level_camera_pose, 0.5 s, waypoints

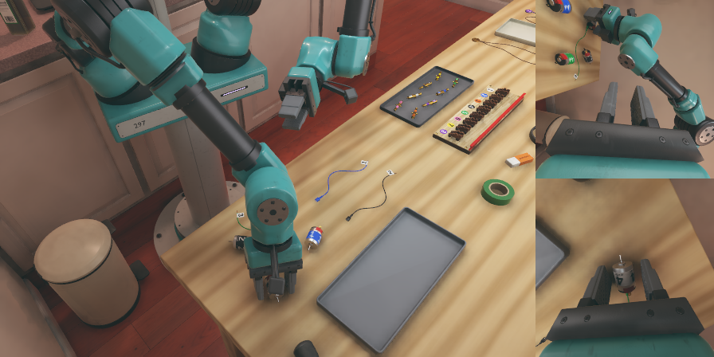R -28 674 369, -2 95 -30, -97 -9 -23, 48. L 17 505 651, -38 20 -91, -20 -97 -13, 24. Camera 1445, -4 72 69, 100 6 0
R493668342498595470403491477048 L504626413462520409480403487024

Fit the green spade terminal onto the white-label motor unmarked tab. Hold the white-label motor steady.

R493653348
